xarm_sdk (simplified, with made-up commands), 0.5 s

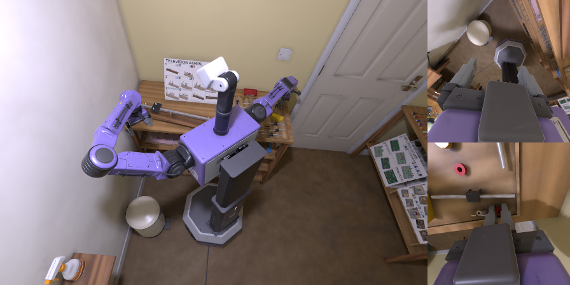R 223 -804 20, 0 0 -100, 75 -66 0, 14. L 379 250 323, 0 0 -100, 0 -100 0, 94. Base. Camera -357 410 1233, 41 -38 -83, -61 -79 6
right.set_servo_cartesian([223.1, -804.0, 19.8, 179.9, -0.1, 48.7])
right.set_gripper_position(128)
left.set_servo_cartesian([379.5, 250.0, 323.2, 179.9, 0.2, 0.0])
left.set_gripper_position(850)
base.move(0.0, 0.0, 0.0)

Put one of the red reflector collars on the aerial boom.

right.set_servo_cartesian([224.1, -803.2, 45.4, 179.9, -0.1, 48.6])
right.set_gripper_position(0)
left.set_servo_cartesian([379.5, 250.0, 323.1, 179.8, 0.2, 0.0])
base.move(0.2, 0.0, 0.0)
